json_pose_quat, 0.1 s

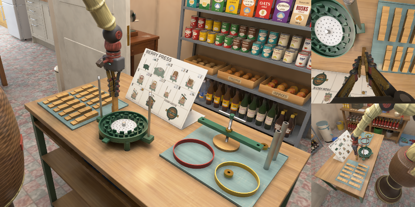R 594 276 137, 1 0 -100, -52 85 0, 7. Base. Camera 314 -773 678, 37 79 -48, 91 -40 4
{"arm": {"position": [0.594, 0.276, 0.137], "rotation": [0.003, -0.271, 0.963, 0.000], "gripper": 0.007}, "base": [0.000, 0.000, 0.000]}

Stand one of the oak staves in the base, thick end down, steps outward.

{"arm": {"position": [0.594, 0.275, 0.145], "gripper": 0.000}}
